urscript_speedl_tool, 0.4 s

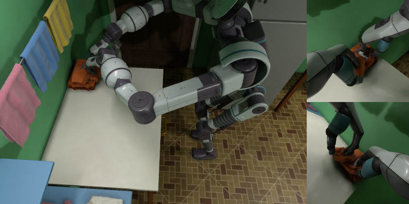R -373 1112 1139, -20 97 -11, -85 -23 -47, 2, tips 23 61 151, 30 82 154, 6 86 154. L -349 1090 1036, 2 99 14, 96 2 -27, 40, tips 21 -28 153, 30 -88 155, 6 -88 154. Base. Camera 1963, 1 81 59, 100 -1 0

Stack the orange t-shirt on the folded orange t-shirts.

speedl(in_tool([0.000, 0.000, 0.000, 0.00, 0.00, 0.00]), a=5) # right
rq_move(255) # right
set_thumb([0.000, 0.000, 0.000]) # right
set_index([0.000, 0.000, 0.000]) # right
set_middle([0.000, 0.000, 0.000]) # right
speedl(in_tool([-0.004, 0.000, 0.024, 0.00, 0.00, -0.03]), a=5) # left
rq_move(170) # left
set_thumb([0.000, 0.000, 0.000]) # left
set_index([0.000, 0.000, 0.000]) # left
set_middle([0.000, 0.000, 0.000]) # left
set_base([0.000, 0.000, 0.000])
